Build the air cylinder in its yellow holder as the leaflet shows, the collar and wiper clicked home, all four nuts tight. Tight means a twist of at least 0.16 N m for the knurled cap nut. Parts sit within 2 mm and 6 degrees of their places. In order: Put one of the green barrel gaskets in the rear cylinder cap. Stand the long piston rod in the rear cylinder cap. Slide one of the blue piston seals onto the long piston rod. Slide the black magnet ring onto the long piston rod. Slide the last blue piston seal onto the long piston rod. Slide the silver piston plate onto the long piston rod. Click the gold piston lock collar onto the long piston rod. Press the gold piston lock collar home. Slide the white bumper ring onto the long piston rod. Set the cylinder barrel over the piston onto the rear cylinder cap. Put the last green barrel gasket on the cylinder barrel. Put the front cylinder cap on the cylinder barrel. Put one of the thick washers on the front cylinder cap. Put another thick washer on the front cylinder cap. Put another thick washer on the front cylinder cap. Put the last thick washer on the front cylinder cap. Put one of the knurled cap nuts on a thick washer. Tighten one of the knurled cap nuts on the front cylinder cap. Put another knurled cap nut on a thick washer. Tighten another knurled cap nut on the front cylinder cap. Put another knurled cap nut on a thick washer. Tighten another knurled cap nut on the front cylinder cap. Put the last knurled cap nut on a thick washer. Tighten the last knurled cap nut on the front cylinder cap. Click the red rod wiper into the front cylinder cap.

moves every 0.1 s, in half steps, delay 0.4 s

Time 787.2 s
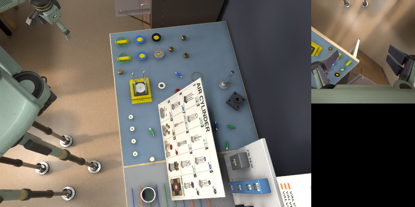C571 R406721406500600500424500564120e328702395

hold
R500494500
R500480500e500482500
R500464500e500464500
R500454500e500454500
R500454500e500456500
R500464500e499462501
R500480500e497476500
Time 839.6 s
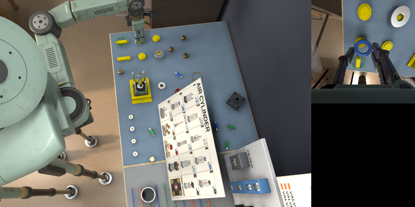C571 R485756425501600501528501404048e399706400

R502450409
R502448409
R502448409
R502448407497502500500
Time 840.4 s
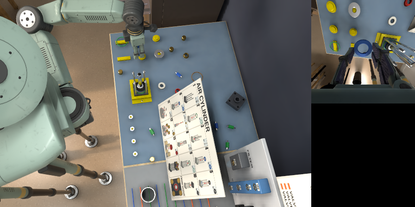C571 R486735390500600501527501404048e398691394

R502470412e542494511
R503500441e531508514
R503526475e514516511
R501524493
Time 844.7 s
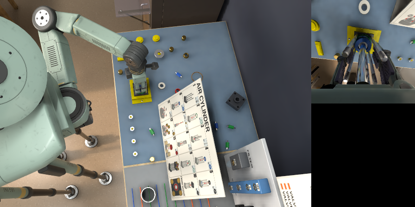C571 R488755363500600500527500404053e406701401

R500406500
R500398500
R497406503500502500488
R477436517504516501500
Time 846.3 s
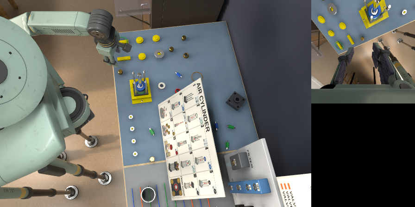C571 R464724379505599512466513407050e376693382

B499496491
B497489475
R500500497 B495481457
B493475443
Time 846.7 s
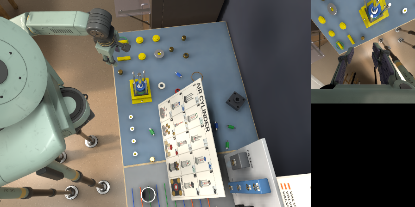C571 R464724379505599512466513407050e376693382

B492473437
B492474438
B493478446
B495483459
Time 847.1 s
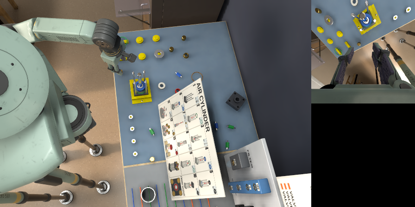C571 R476724358506599511454512412050e387693375

B498490478
hold
hold
hold
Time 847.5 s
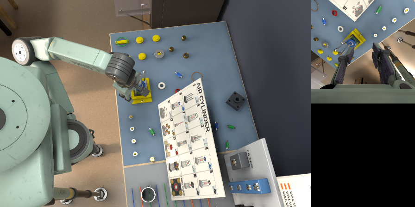C571 R484724336507599510443513419050e401693363

hold
hold
B499500501
B492502510
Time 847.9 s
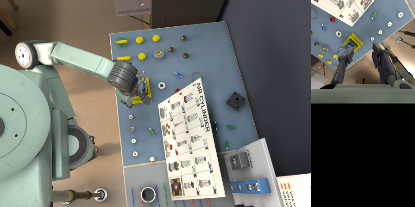C571 R485724335508599510442513420050e402693362

B479504526
B465507544
B454508557
B450509561
B453508557
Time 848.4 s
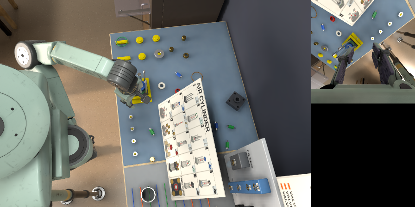C571 R481725338507599510444512418050e396693363

B461507548
B473505534
B488502516
hold
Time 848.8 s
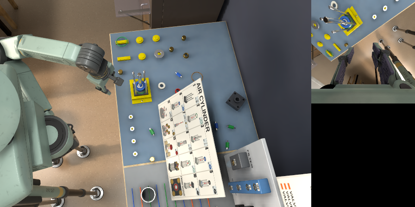C571 R448724354506599511459513410050e361693364

hold
hold
hold
hold
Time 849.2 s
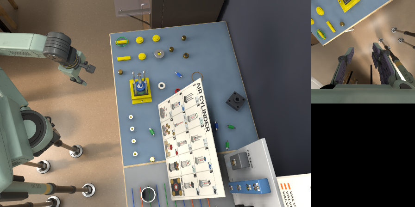C571 R435724358505599511464513407050e348693363

hold
R516516499501514499500
R534536500504530499500
R554558500506548497500
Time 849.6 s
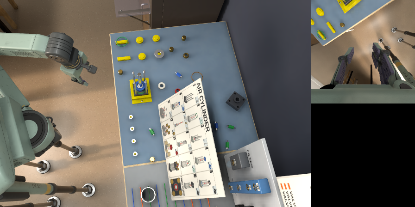C571 R437724358505599512464513408050e349693363

R568572500507560496500
R575578498507566493500
R578580498507570493500
R575578498506568491500
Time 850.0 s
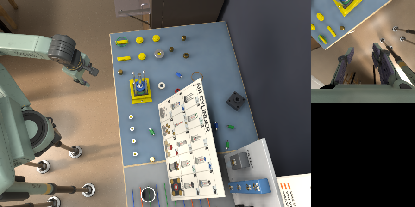C571 R441729358507599513451514414050e353698368

R569574498504564490500
R555556498503550492500
R538538498503534494500
R520520500503518497500
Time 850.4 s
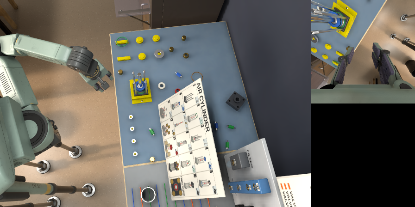C571 R459748358518598510415521452050e365712379

hold
hold
hold
hold
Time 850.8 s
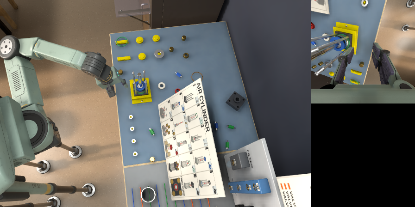C571 R467757357524597506406524476050e370721382

hold
R503498500
hold
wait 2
R507512501
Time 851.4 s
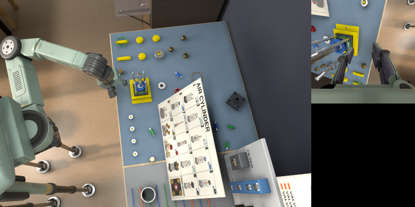C571 R467757358524597506406525477050e370721382

R516524504
R517528506
R516522504
R514514503
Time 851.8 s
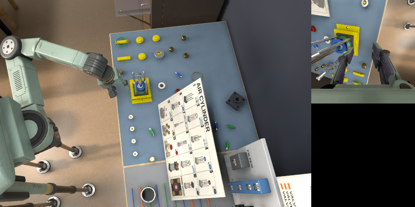C571 R468757358524597506406525477050e371721382

R514504503
R514500503
R511498503
R494496500
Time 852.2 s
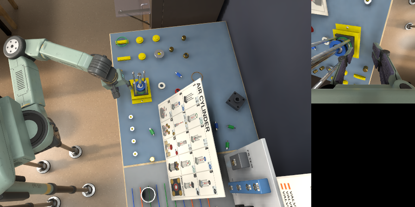C571 R471762359524597506406525477050e373723383

R479494496
R482494496
hold
hold
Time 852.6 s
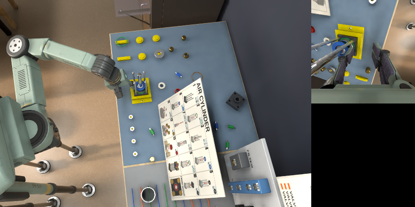C571 R474762359524597506406525477050e375722384

hold
hold
R500478500
R500452500
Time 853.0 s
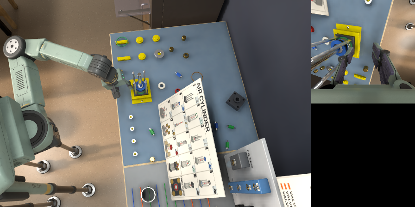C571 R471761359524597506406525477050e373722383

R500426500
R500414500
R500406500
R499404501499500501515
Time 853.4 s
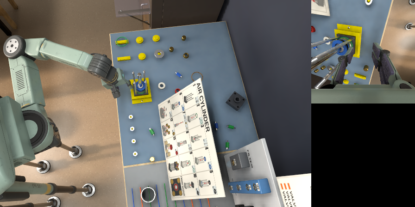C571 R471755358524597506406525477050e373720383

R499406501
R500414500
R500440500e501458490
R501476501e490470490
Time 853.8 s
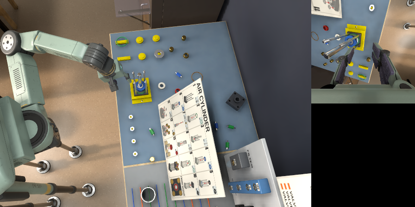C571 R470735358524597506406525476052e376709382

R501494501e491484494
hold
hold
hold
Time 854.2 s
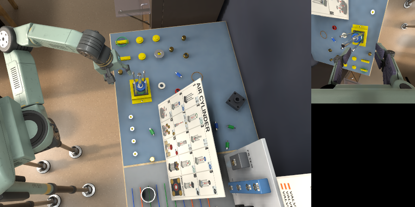C571 R471725358524597506406525477065e377701380

B502502500
B508508502
B516518504
B524527506
B529533507
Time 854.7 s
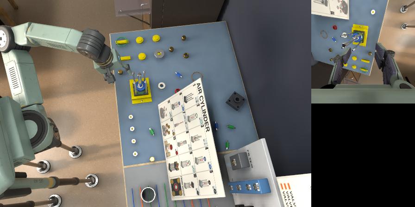C571 R471724359524597506406525477065e377700381

B531536508
B531537508
B530534507
B524527506
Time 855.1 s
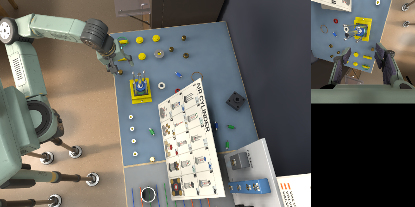C571 R473724373524597506406525475065e379700393

B517520504
R500498497501500499500 B509511502
hold
hold
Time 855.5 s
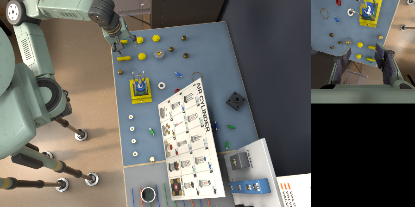C571 R477725394524597506407524473065e382700412

hold
hold
hold
hold
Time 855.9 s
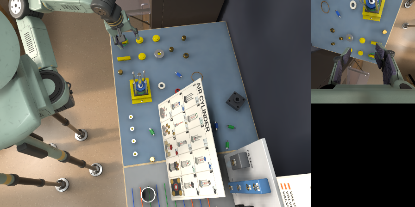C571 R478724397524597507407525473065e383700415

R503502500500502500500
R516514507500510503500
R531530514499520507500
R548548522499530510500
R561562527499540513500
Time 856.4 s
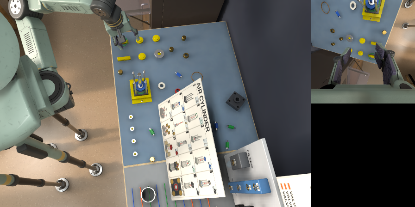C571 R478725397524597507407525473065e383700415

R569568529500546514500
R571570531500546514500
R572570532503546514500
R572572532506548514500e581504504
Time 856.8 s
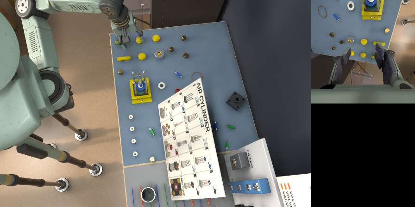C571 R485732401520598502403520489065e393705420

R571568531507548513500e576488497
R565562531507542510500
R545554522504530507500
R524544513503516503500
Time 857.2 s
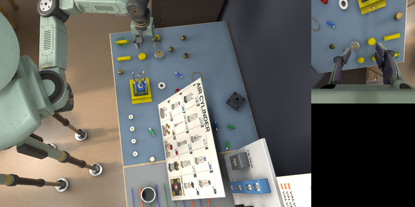C571 R502749408507600497404507527065e411710422

R510526504503506500500
hold
hold
hold
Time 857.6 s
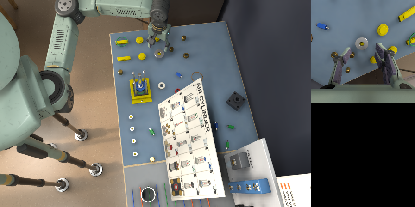C571 R511759413500600499412500547065e423711422

hold
hold
hold
R497500500
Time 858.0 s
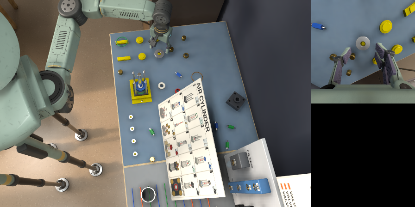C571 R512761413500600500412500548065e423712422

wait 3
R503522500
R504544499
R504552499
R503544500500500500477
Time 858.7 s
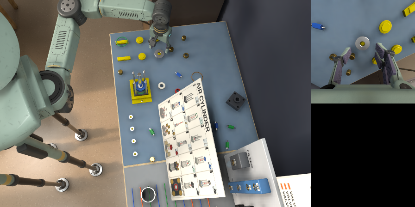C571 R512761413500600500412500548065e422712422

R501528501
hold
R500502500
R500500500
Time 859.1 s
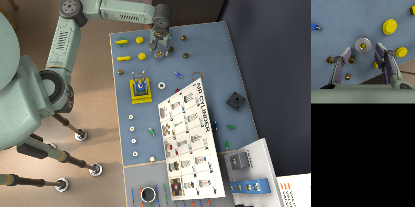C571 R512769413500600500412500548065e423716423

hold
hold
R500488500
R499472499
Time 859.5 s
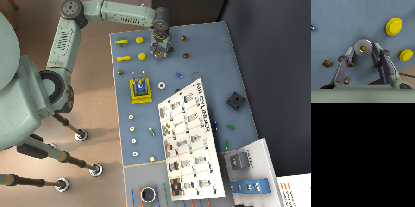C571 R513772413500600500412500548048e423717423

R499444496500502500500
R497420492500506500500
R493406482500510500500
R486406469500514500500
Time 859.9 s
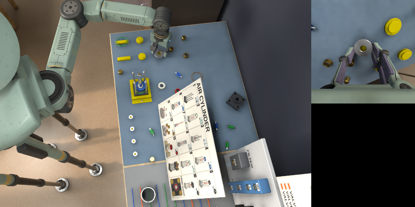C571 R512768413500600500412500548047e423716423

R479410453500522500500
R473418442499528501500e487436485
R469434432499532501500e484438485
R466446421499538501500e489460489
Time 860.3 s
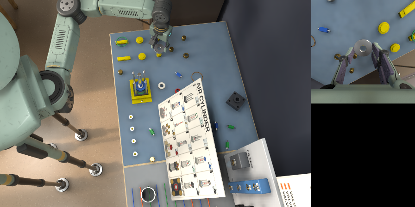C571 R511751409501600500416501554047e422707421

R463456415500542500500
R463462415499540501500
R460462413499542501500
R460462413499542501500
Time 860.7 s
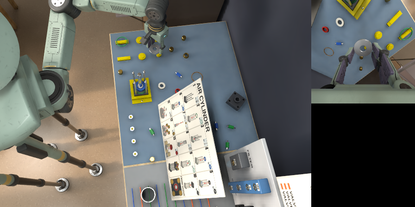C571 R504735393501600501433500575047e419696418

R461464414499542501500
R466468421499538501500
R477492444499528501500
R486514466499516501500
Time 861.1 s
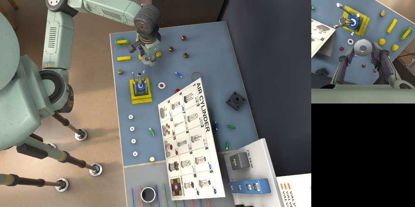C571 R496728377501600501455500589047e419693417

R494518486499506501500
hold
hold
hold
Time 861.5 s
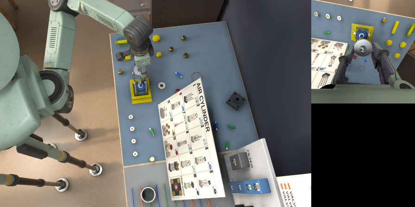C571 R491726364501600500474500597047e423692417

R501504499500502500500
R503508497500504500500
R501524499e500508503
R501538501e494512506
R500548503
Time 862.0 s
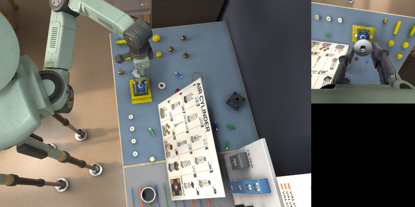C571 R491727364500600500475500597047e423693417

R500554500
R500562500
R501570499
R501566499
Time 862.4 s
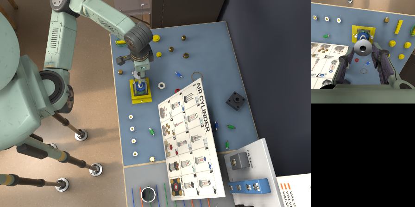C571 R491734364500600500477500597047e423695418

R500560500500498500500
R500546500
R500534500
R500518500
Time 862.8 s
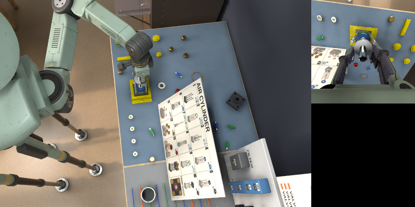C571 R491748364500600500476500597047e423702420

hold
hold
R500500500500500500515
R500500500500500500505
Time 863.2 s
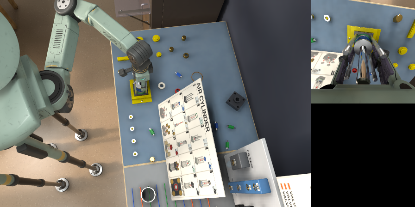C571 R491755364500600500476500597047e422706421

hold
hold
hold
hold
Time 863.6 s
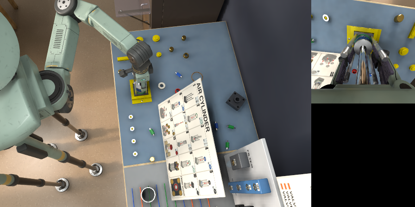C571 R491755364500600500476500597053e422706421

R500474500500508500509
R500446500500514500500
R500420500e501462490
R500404500500504500500e500450486
R500398500
R504406501500500500482
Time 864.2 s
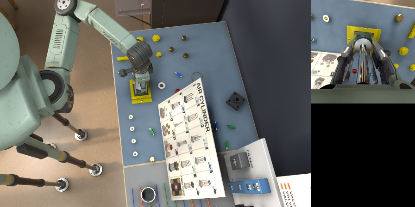C571 R491750364500600500480500598058e423704421

R526444520500492500500
R548490539500482500500
R565526556499474501500
R572542563500470500500e524510498
